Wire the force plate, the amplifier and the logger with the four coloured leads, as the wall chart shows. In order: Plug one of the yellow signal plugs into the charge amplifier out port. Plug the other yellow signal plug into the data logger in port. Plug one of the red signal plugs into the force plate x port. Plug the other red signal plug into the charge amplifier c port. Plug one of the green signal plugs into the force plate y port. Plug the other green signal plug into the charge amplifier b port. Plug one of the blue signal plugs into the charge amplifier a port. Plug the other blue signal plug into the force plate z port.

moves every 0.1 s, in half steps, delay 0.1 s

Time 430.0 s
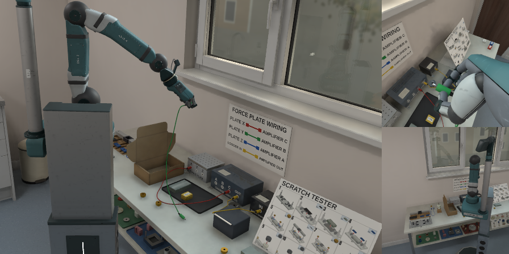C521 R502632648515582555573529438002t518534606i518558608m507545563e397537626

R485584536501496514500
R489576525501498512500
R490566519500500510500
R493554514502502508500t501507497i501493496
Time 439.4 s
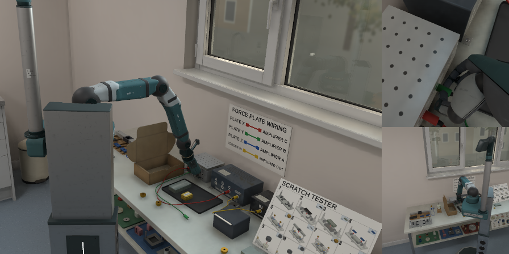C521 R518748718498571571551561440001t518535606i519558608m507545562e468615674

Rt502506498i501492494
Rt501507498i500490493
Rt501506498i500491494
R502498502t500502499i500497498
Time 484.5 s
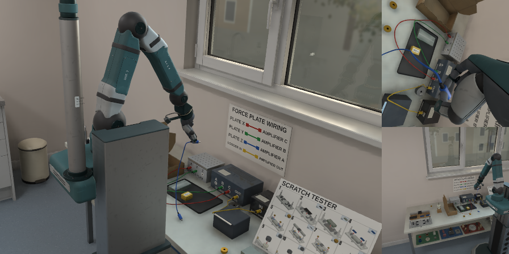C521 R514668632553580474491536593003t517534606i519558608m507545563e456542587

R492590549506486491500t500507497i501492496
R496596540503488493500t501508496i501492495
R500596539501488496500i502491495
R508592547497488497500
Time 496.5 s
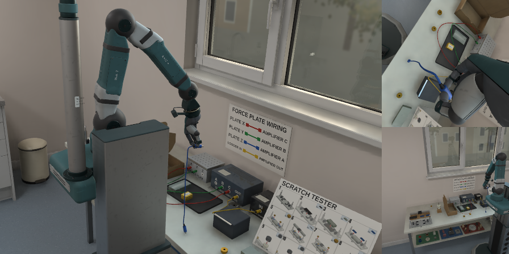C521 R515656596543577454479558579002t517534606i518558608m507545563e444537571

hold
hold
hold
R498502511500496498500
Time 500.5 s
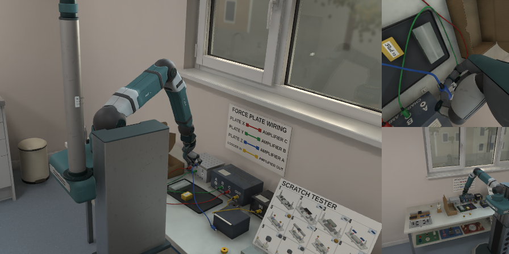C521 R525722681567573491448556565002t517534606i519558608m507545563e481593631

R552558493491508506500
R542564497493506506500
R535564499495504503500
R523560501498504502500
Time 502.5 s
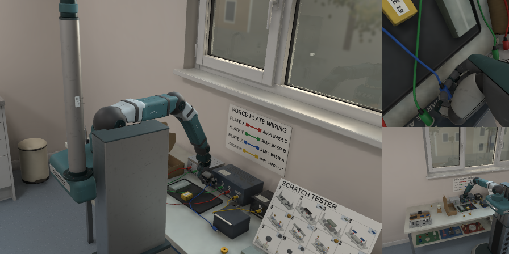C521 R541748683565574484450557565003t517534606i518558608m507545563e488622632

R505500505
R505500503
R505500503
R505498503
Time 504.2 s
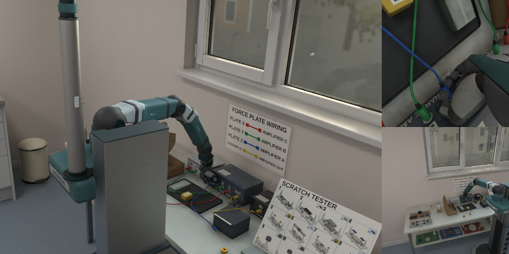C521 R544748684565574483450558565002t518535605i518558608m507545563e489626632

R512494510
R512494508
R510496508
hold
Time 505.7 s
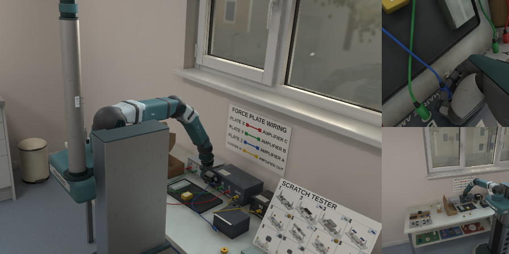C521 R545748685565574484451557566002t517535606i518558608m507545563e489626632

hold
R496498499
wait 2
R498500502t501507497i502492496
R501500504t500500499i500499500
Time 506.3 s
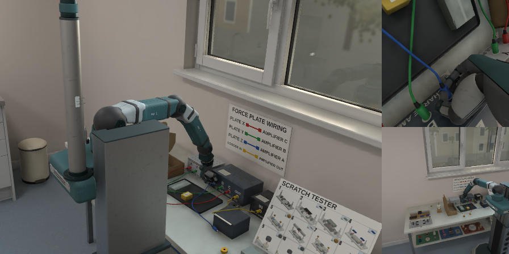C521 R545748685565574484451557566002t517535606i518558608m507545563e489626632

Rt500498500i500502500
Rt500496500i499505500
Rt499495501i499505499
Ri499504500
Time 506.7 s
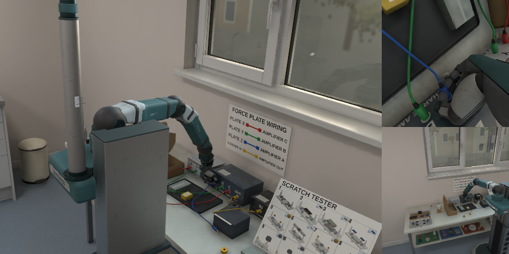C521 R545748685565574484451557566007t518531606i518561608m507545563e489626632

Rt500499500m500499503
Rt500501499i500501500m500499507
R500498500t500500499i500502499m500498507
R492490502500498500500t500499500m500500506
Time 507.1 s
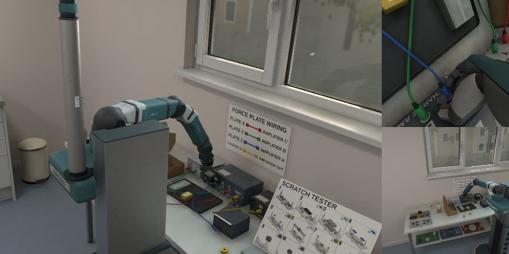C521 R545748685565574484451557565009t517529606i518564608m507544567e489626632

R484480501i500501500m500500505
R480470500500498500500
R480458500
R484448493502504500500
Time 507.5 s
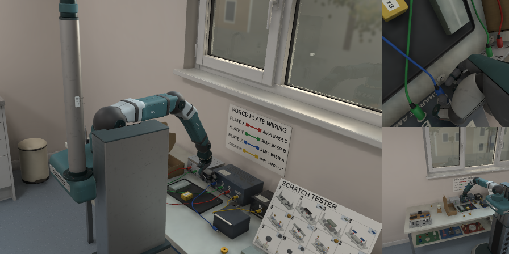C521 R541742686565574485450557565011t517528606i518566608m507543573e487617633

R490446482504510501500
R494462464507520503500m500500501
R495478450509528504500
R494488444511532504500
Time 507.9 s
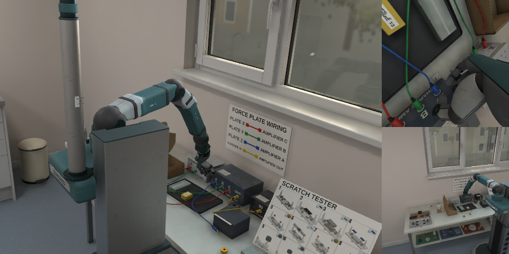C521 R539733680563576481457554573011t517528606i518566608m507543574e488604630

R494492442513532503500
R494496442513532503500
R494498444513534503500
R496498444513534505500
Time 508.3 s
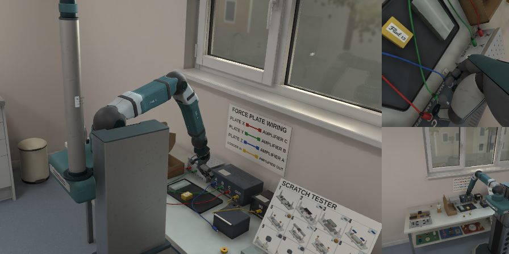C521 R537731668555579475475545586011t517528606i518566608m507543574e490597626

R494498444513532503500
R494498444513532503500
R496500444513532503500
R496500444513532503500
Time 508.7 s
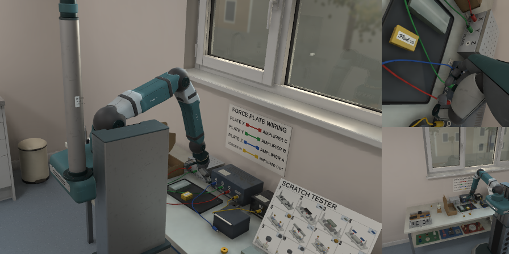C521 R535731655546584471497535594011t517528606i518566608m507543574e492593621

R496500444513532503500
R496500444513532503500
R495500446515532503500
R495502446515532503500
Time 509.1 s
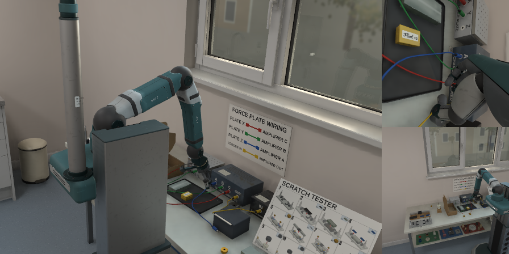C521 R534731643536588470520524595011t517528606i518566608m507543574e496591616

R497502446515532503500
R497502446515530503500
R497504446515530503500
R495508446515530503500
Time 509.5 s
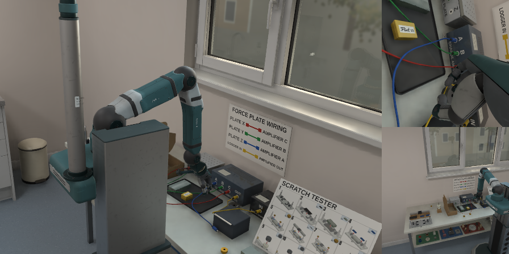C521 R532732632527593473542514590011t517528606i518566608m507543574e499590611

R495510448513530501500
R496514452513526501500
R497516458513524501500
R499522465510520500500
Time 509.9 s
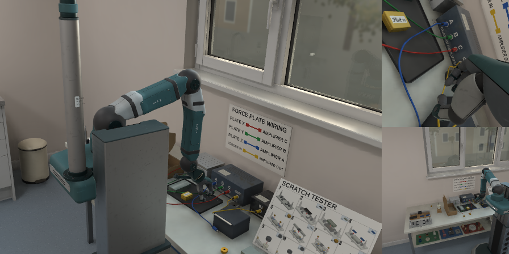C521 R531735621520595478560506580011t517528606i518566608m507543574e504594606

R498528474506516501500
R499530484504508501500
R501526494
R500516498500500500500
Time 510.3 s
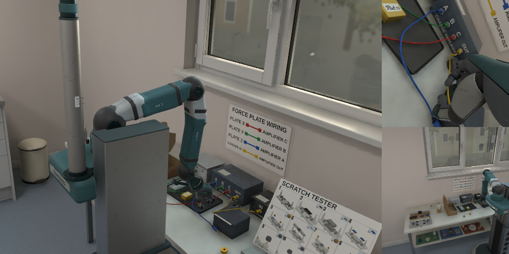C521 R530741617517597481568503573011t517528606i518566608m507543574e507600605

hold
hold
hold
R503514495500502500500
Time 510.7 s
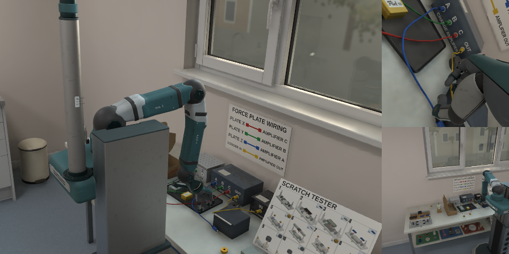C521 R530742617517597481568503573011t517528606i518566608m507543574e507601605

R506530491
R506536491500502500500
R506536491500502500500
R505534493
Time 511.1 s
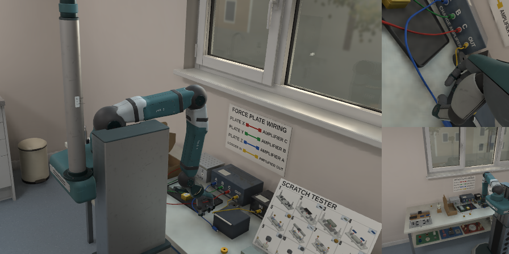C521 R531749615517597480569503572011t517528606i518566608m507543574e509608604

R503530495
R502524498
R500520498500500500500
R500516500
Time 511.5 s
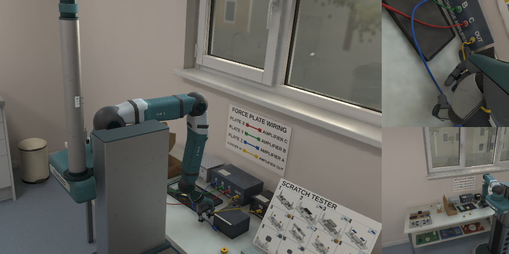C521 R532755614517596480569503572011t517528606i518566608m507543574e510614604

R500514500
hold
hold
Rt500505500i500496501
hold
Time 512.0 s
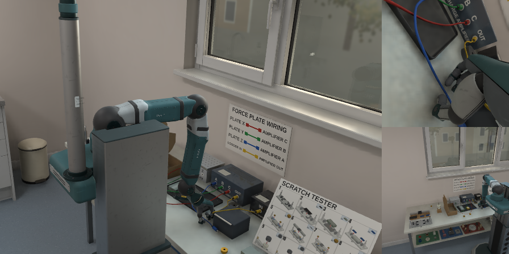C521 R532756614517596480570503572011t517528606i518565607m507543574e510616604

Ri500496501
Ri501495500
Rt501502500
Ri500495500
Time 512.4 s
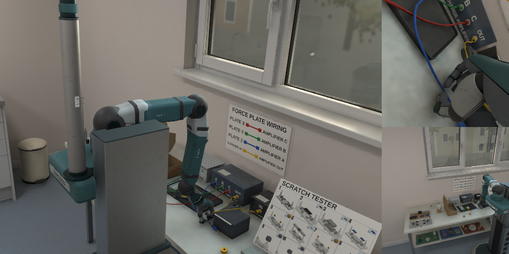C521 R532756614517596480570503572003t517533607i518559607m507543574e510616604

Rt500503500i500496501
Rt500503500i501496501
Rt500503500i501496501
Rt500503500i501495500
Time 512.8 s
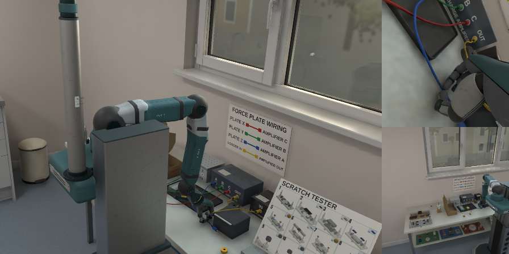C521 R532756614517596480570503572000t518537607i519554608m507543574e510615604

Rt500503500i500496500
Rt500504499i500496499
Rt500505499i500496499
Rt500501499i500499500
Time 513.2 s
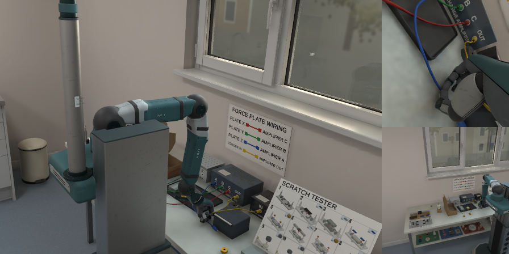C521 R532756614517596480570503572000t518538607i519551608m507543574e510615604

Rt500503498i500497499m500500499
Rt501506497i501495497m500500497
Rt501507496i501494496
Rm500500497
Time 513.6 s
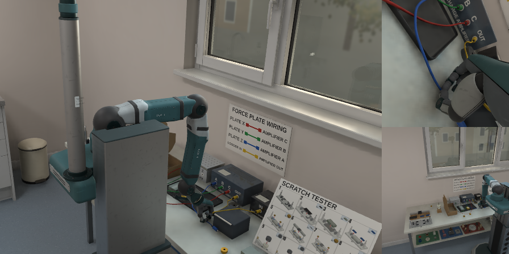C521 R532756614517596480569503572000t518538607i519551608m507543572e510615604

Rm500500497
Ri501494497m500500497
Rm500500497
Rm500500497
R496502499502502502500m500500497
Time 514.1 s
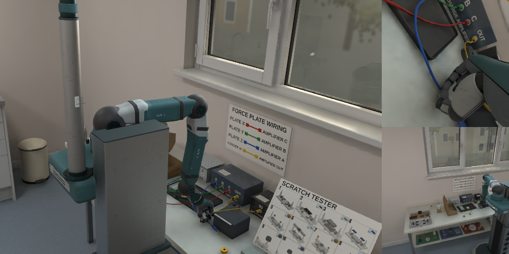C521 R532756614517596480569503572000t518539607i519551608m507543567e510615604

R491502498503506503500m500500497
R485502497505506505500m500500497
R481502498505508505500m500501498
R479502498507510505500
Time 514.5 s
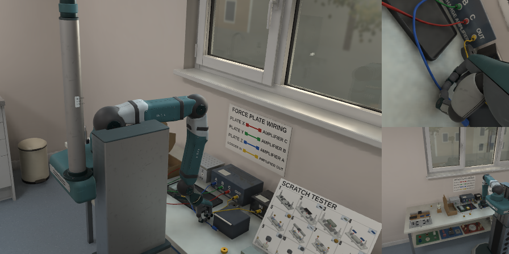C521 R529756614513598482573502568000t518539607i519551608m507544564e510615604

R479502498508512507500m500501499
R479502498508512507500
R480500500507510505500
R480500500507510505500
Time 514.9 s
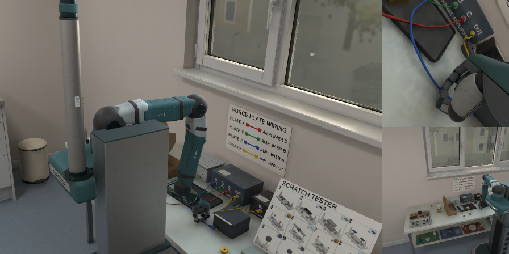C521 R525756614508599487578502562000t518538607i519551608m507545563e510615605

R482502502509512504500
R482502502509512504500t501505497i501496498
R480502502509512506500i501495497
R480502502509512506500t501506496
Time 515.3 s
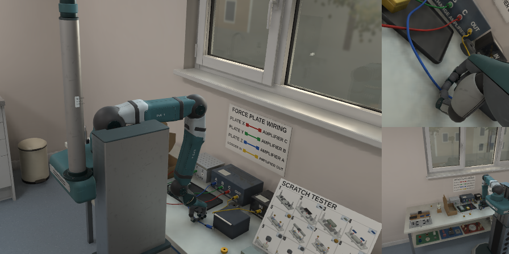C521 R521756615504600494584501555000t518538607i519551608m507545563e509616606

R482500502509510504500t501507496i501494497
R482502502507510505500
R482502502509510504500t501506497i501495497
R480500502509512504500
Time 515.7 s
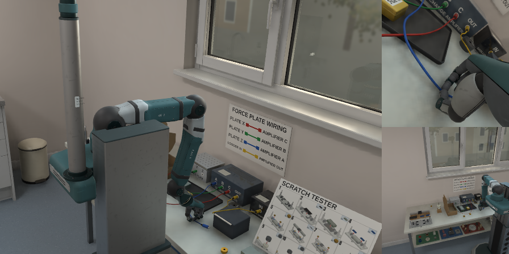C521 R517756615500600500588500548000t518538607i519551608m507545563e509617607

R480502502509512504500
R482502502509510504500t501507496i501494497
R482502502509510504500t501506497i501495498
R482502502509512506500t501507496i501494497
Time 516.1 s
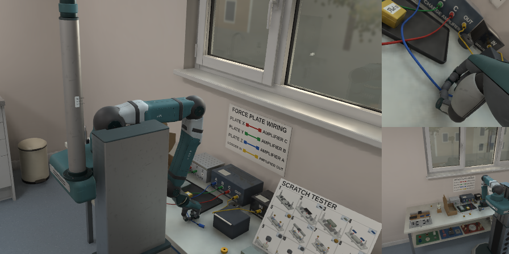C521 R513756616497600507592500540000t518538607i519551608m507545563e508618608

R482502504509512506500
R480502502509510504500
R480502502507510505500
R482502502507510505500
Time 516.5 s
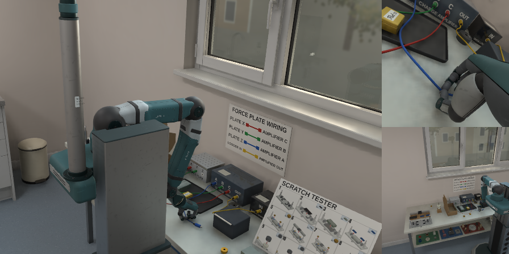C521 R509756617494599514595501532000t518538607i519551608m507545563e507620609

R484502501507510505500
R486502503507508503500
R490502502505506503500
hold
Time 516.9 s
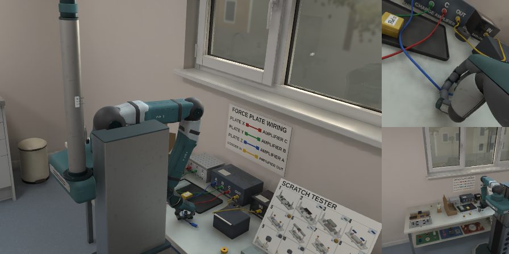C521 R506756617492598519596503527000t518538607i519551608m507545563e507621611

R498502500
hold
hold
hold
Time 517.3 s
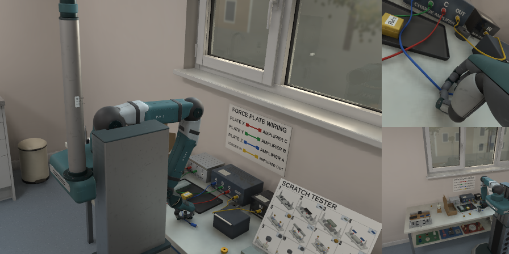C521 R506756618492598519596503526000t518538607i519551608m507545563e507621611

Rt501504497i501498498m500500502
Rt500497500i499506500m499500504
Rt500491499i498513500m499500507
Rt500490501i498514501
hold
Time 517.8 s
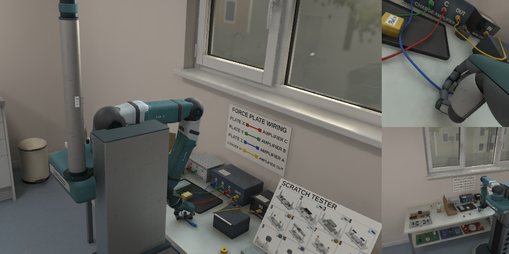C521 R506757618492598519596503527004t518533606i518560607m506544568e507621611

Rt500497500m500500502
Ri500501500m500500502
Rm500500502
Rm500500502
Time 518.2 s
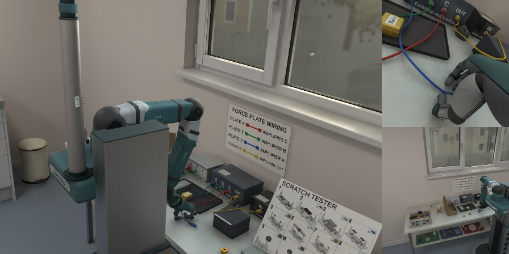C521 R506757618492598519596503527011t518529606i518566608m506544572e507621611

hold
hold
R500490500m500499501
R500478500
R505468497500502500500m500499501
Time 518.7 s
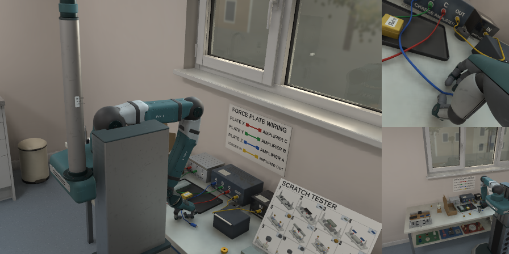C521 R506754618492598519596503527011t518529606i518566608m506544574e507619611

R510462492498504502500m500500501
R521458485497508507500
R532456479496510509500
R542454475494512511500
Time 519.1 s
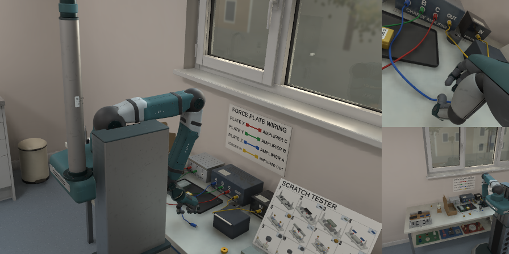C521 R510745615489598518598507521011t518529606i518566608m506543574e508607606

R543456472494514511500
R539464473494512511500
R530474479496508509500
R518484488
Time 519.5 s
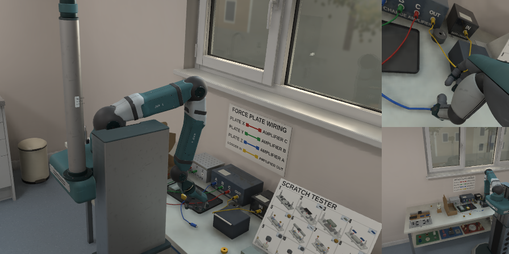C521 R518737609483597515598515512011t518529606i518566608m506544574e508595598

hold
R502500498500500500500
hold
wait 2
R497498503498496498500
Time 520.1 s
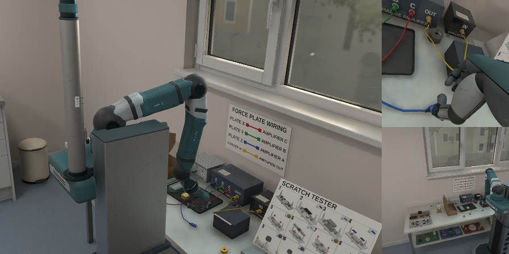C521 R519737609482597515598516511011t518529606i518566608m506544574e508594597

R495496507498490498500
R492494512495486497500
R490492512493482497500
R487490515493478495500
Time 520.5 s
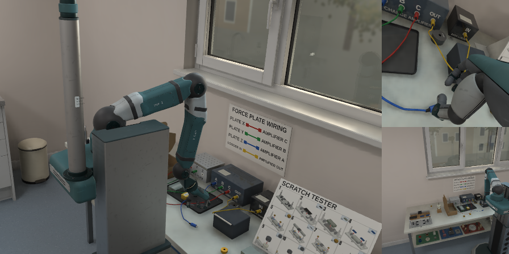C521 R518736610483598511597515519011t518529606i518566608m506544574e507592599

R486490519491474496500
R483488524491470494500
R481486525489468494500
R481486525489466494500
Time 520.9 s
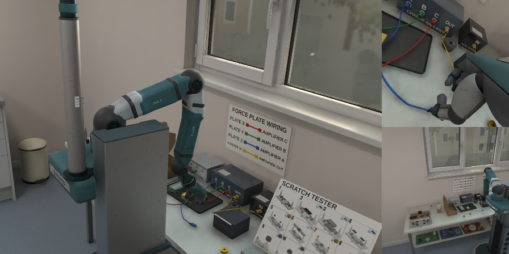C521 R514733614486599500592513538011t518529606i518566608m506544574e503589604

R481486525488466492500
R479486525490466492500
R479486527490466492500
R479486527490466492500
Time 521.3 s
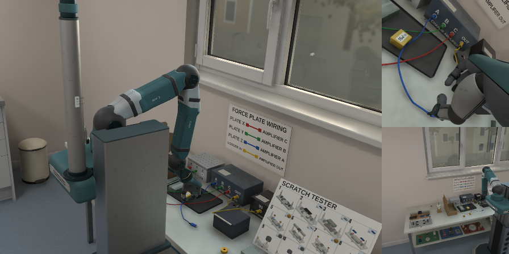C521 R511730619494599489579512560011t518529606i518566608m506544574e499586608

R479486525488466492500
R478486523488466492500
R479486525490466492500
R479488525490466492500
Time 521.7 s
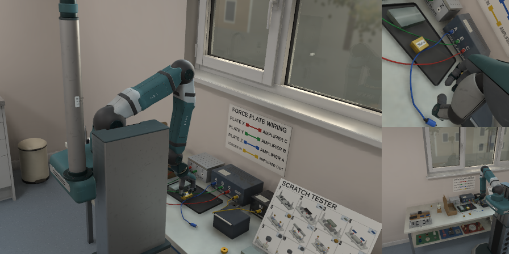C521 R507727623504598480562513578011t518529606i518566608m506544574e493583613

R478488523490466492500
R478486523490466490500
R476486523492466490500
R476486523492466490500
